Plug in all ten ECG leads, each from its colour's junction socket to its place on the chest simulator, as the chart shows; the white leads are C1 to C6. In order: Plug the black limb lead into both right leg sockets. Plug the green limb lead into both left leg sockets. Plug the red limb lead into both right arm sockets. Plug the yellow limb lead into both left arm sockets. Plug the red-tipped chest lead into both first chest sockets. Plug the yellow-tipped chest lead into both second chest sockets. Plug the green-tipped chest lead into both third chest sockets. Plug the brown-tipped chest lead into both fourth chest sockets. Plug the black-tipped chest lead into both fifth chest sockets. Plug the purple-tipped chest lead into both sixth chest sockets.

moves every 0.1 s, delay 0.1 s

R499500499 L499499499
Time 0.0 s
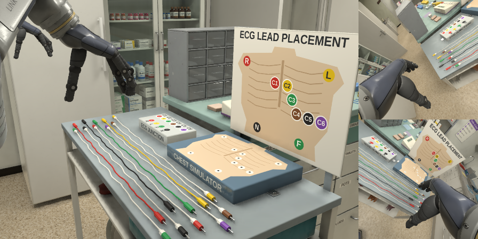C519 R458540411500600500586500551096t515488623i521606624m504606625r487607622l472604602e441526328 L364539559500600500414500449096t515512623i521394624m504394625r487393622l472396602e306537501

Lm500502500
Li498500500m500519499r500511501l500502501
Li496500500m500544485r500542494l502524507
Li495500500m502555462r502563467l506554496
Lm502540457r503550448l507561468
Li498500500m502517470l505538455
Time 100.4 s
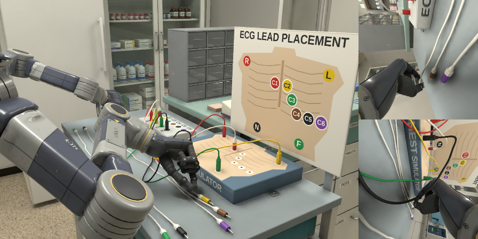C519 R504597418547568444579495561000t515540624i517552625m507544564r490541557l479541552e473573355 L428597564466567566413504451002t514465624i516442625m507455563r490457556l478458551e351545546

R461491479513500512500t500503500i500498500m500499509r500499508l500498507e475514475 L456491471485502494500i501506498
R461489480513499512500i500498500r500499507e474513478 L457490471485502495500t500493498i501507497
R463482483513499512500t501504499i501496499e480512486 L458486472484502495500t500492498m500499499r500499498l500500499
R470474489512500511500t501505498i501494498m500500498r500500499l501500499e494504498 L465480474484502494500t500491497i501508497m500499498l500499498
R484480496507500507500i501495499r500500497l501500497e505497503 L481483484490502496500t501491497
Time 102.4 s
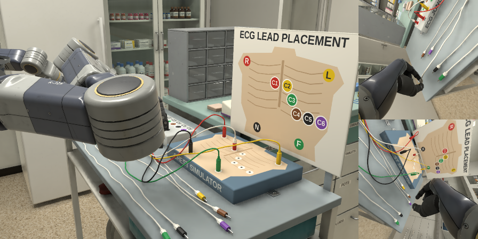C519 R488570415533584456582498558005t515532624i515561626m507543574r490541565l479539559e482531351 L400588543481591538410499456002t514465624i516442625m507456568r490459560l478460554e309536526

R544521514489503491500r500499501e508486531
R532538512489503491500e512507538
R518548510489502490500e513521541
R506551507490502491500e511528540
R500544504492501494500
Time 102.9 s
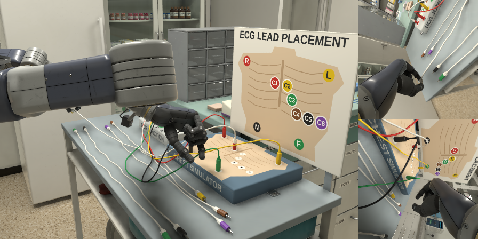C519 R509583422542565437585496552006t515532624i515562626m507543574r490540566l479539560e487525369 L400588543481590538410499456001t514465624i516442625m507456568r490459560l478460554e309536526

R498533502495500496500
R498519501i500499500
R499507500
hold
hold
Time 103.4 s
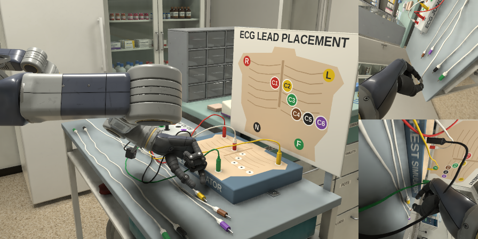C519 R509598423545557431586495552005t515532624i516561626m507543574r490540566l479539560e488535379 L400588543481591538410499456001t514465624i516442625m507456568r490459560l478460554e309536526

hold
hold
hold
R500506499
R500511499500501500500
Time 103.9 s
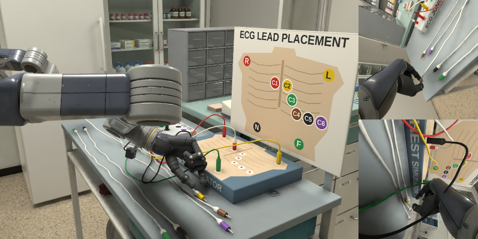C519 R509598423545557431585495552005t515532624i516561626m507543574r490540566l479539560e488535379 L400588543481590538410499456001t514465624i516442625m507456568r490459560l478460554e309536526

R500512499
R500511499
R500510499
R500507499
R499504499t500501500
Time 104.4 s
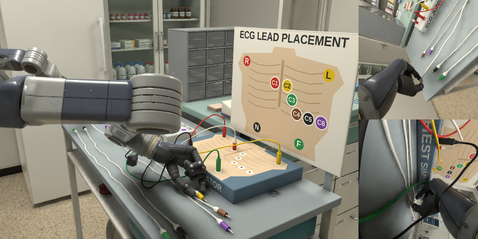C519 R509604423544557431586495551005t515532624i516561626m507543574r490540566l479539560e488539380 L400588543481590538410499456001t514465624i516442625m507456568r490459560l478460554e309536526

R499502499e500499503
Rt502500501
Rt503500501
hold
Rt503506500i501494500
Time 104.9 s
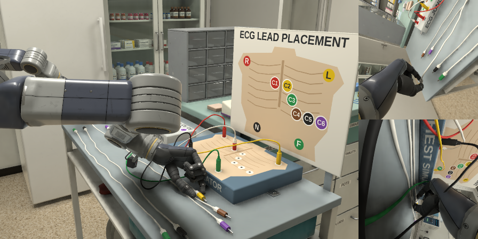C519 R509605423544557431586495551004t513533625i515561626m507543574r490540566l479539560e488539381 L400588543481591538410499456001t514465624i516442625m507456568r490459560l478460554e309536526

hold
Rt502507500i501493500
Rt502505498i501494498
Rt503511497i502489496m500500499r500500498l500500499
Rt504516496i503484495m500500497r500500497l501500497
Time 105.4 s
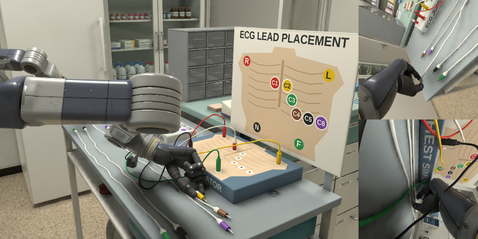C519 R509605423544557431586495551001t513535625i516558627m507543574r490540566l479539560e488539381 L400588543481591538410499456001t514465624i516442625m507456568r490459560l478460554e309536526

hold
Rt503515496m500500497r500500497l501501497
Rm500500497r500500497
Rm500500497r500500497l500500498
Rm500500497r500500497l500500498
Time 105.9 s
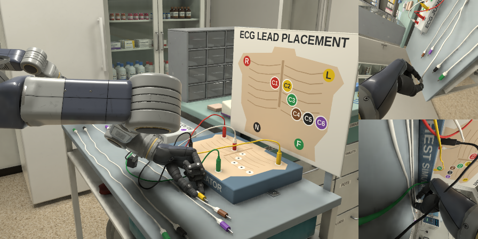C519 R509605423545557431586494551000t512537625i516557627m507544570r490540562l479540556e488539381 L400588543481591538410499456001t514465624i516442625m507456568r490459560l478460554e309536526

R499498499 L499499498498500499500
R498490500501500501500i502484495m500500497r500501497l500501498 L496497496493501497500
R496484500502500502500t503513496i501486495m500500497l500501498 L494494495490502496500
R490485497504499503500t503511497i501489497 L493494496491502497500e487505486
R487489494504499503500t503510497i501490497m500501500r499502500 L495496496494501497500e492515490
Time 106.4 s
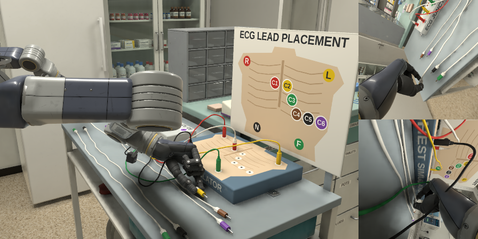C519 R508601424544559432586495551000t512536625i516557627m507544565r491541558l479541553e488537379 L399587542484594530409498458001t514465624i516442625m507456568r490459560l478460554e304536522

R487492493504499503500m500501502r499501501l500500501 L500495497496501497500e502541496
R487493493505500504500r500500502l500500502 L501494499496501498500e513575497
R485492493506500504500m500500502 L497498497493501498500t500495499e524587491
R473491486509499506500e497496477 L493498495490501497500t500494498i500506498m500500499e521563488
R460491478512498510500e493498465 L493492494488502496500t501493498i501507498m500500498r500499499l500499499e515532493
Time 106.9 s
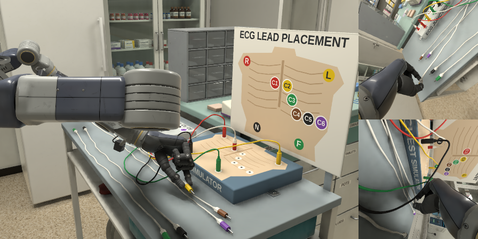C519 R501597421540568439585496552000t513536625i516557627m507544566r490541559l478541554e488535371 L398585540490598519408498460001t514465624i516442625m507456568r490459560l478460554e307565517

R455490475514498511500t502511497i502489497r500500501e491493462 L495479490489502496500t501494498i501506498r500499498l500499498e512509506
R455489476514499511500t502512497i502488497e488487463 L500469486491501497500t501497499i501504499r500500499l501499499e510490518
R457483480514499511500t502513497i502487496m500500499r499501499e485485461 L512468487493501498500m500500501l501500500
R464479485512499510500t502515496i502486496m500500498l500500499e483489463 L522472490493501498500t501495499i501505499
R480486492506499506500t503517495m500500497r500501498l500500498e490507475 L516483494t500495499i500504499
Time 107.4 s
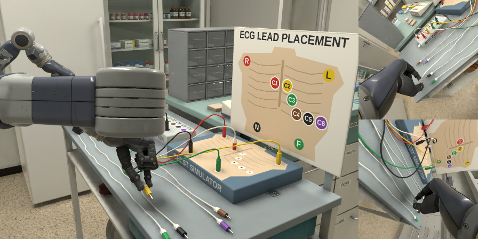C519 R477590410527587460584498554000t513534626i516555626m507544567r490541560l478541554e482530351 L399573534497600501407498463001t514465624i516442625m507456566r490458559l479459553e314568521

R494496497t503519494i502488496r500501498l500501498e497526489 L505494498t500496499i500503499
Rt504517495i502490497m500501498r500501498e499535498 Lr500500501l500500501
R499500500500500500500t503513496i501492497e499535498
Rt503511497i501491497m500500502r500499501l501499501e497533500
Rr500499502l501499502e496534501 Lm500501501
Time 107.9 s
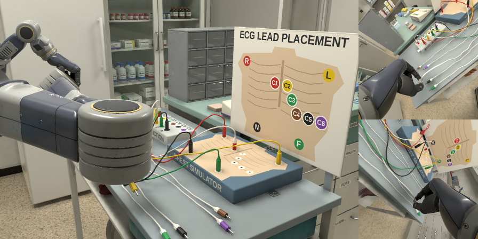C519 R472587408523591465583500555000t513536626i516557627m507545563r490543557l478542552e478542344 L403569533498600497407497464001t514465624i516442625m507456567r490458559l478459554e318564527

R499495500501500501500m500499503r500499502e494531504 L503499499499500499500
R498478503505500503500e498512502 L517496497496501498500
R497463506508499506500e502483498 L531493494494501498500
R508460513510498508500i502489497m500500501r500500501e499466489 L538494494494501498500
R522464519511499508500t502512497i502488497e494463482 L541496495493501497500
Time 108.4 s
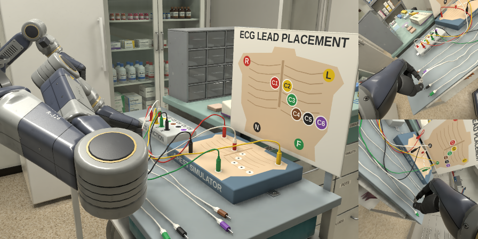C519 R471578410519594472583500556000t514536626i516557627m507544567r490542559l479541554e477550344 L410567531500600492406497465001t514465624i516442625m507456568r490458560l478459554e323562532

R533474522511499508500t502513496i502486496m500500499r500500499e492477483 L542497496493501497500t501496499i501505499
R541485524511498508500t502514496i502485495m500500498l500500499e494497490 L542497498493501496500t501495498i501506498m500500499
R545493524512498508500t502516495m500500497r500501498l500501498 L542498501493501496500t501494498i501507498r500500499l500500499
R546497524512499508500t503517495i503485495r500501498 L542499504493501497500t501493498m500499498
R546499525512499508500m500501498r500501498 L541499507493501497500t501491498i501507498m500499498r499499498l500499498
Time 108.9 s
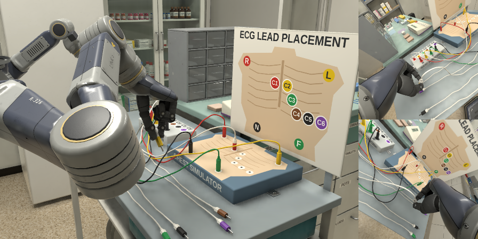C519 R489566424504600492581502559000t513536626i516556627m507544565r490542558l478541553e475542339 L434566530505597478406497467000t514465624i516443625m507456567r490458559l478459554e342559541

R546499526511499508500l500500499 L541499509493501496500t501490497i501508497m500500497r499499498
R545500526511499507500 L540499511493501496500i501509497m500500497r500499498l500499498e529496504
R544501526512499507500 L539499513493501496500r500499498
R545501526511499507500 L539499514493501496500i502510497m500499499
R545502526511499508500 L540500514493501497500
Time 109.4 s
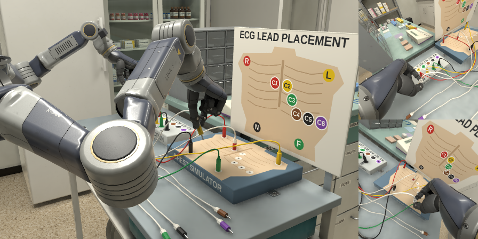C519 R514566439487598513579502561000t513537625i517557627m507545563r490543557l478542551e479551349 L458566535509593464405498470000t513464624i516443625m507456563r490457557l478458551e360557544

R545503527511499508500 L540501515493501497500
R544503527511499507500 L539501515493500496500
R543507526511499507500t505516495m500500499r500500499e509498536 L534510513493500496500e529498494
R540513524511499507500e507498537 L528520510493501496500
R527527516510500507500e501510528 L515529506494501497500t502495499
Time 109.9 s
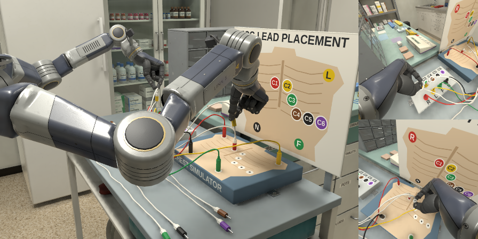C519 R538567455471590532577502564000t513537625i517557627m507545563r490543556l478542551e485552367 L480568543513586451404499472000t514459622i518449624m507455563r490457556l478458551e379555542

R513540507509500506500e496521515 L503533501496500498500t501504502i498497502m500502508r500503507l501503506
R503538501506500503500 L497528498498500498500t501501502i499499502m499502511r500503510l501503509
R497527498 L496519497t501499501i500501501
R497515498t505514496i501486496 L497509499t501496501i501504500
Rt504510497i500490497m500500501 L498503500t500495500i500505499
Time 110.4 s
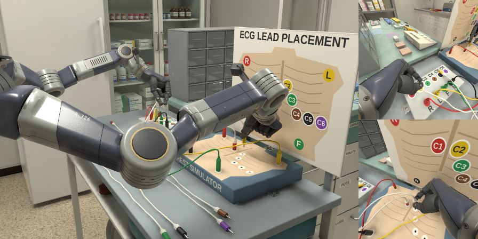C519 R545582460463582543576500565000t513537626i517557627m507545562r490543556l478542551e484560374 L484582544515582444404500474000t515461624i517447626m506457573r490460565l479461559e381564538

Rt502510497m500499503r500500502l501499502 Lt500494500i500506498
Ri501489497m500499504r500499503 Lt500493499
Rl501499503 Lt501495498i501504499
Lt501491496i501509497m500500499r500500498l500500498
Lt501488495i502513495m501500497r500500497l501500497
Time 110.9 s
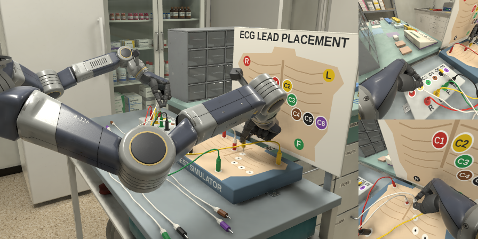C519 R545584460463582543576500565000t514536626i516557627m507544566r490542559l479540553e484561374 L484583544515582445404500473000t515459626i516447626m506457574r490460566l479461560e381564538

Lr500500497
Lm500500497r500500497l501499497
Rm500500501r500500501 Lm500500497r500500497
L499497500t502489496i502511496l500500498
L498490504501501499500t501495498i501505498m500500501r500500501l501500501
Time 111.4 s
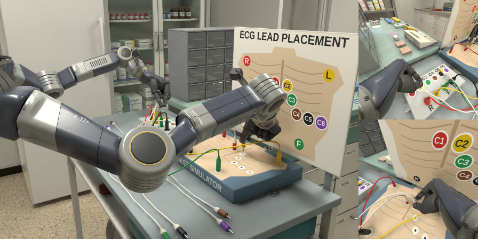C519 R545584460463582543576500565000t514535626i516556627m507544567r490542560l479540554e484561374 L484583544515582445404500473000t514458625i517449625m506457569r490460561l479460555e381564538

L497484506504504498500t501504500i500496500m500500504l500500502
L498483503508508497500t501509500i499491500m500500505r500500502l500500502
L501483498510511495500i499491500r500500502l500500502
L502485493511512494500r500500502l500500502
L503487490512512494500r500500502
